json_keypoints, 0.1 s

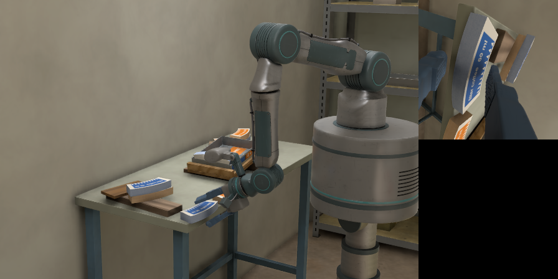R 238 486 43, 83 30 -47, 45 14 88, 59. Camera -1168 1606 704, 75 -61 -25, -63 -77 1
{"arm": {"points": [137.7, 449.8, 99.4, 219.8, 479.8, 8.1, 255.2, 491.2, 78.3]}}

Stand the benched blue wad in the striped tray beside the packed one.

{"arm": {"points": [131.0, 448.1, 87.7, 221.9, 479.4, 5.7, 250.5, 488.5, 79.3]}}
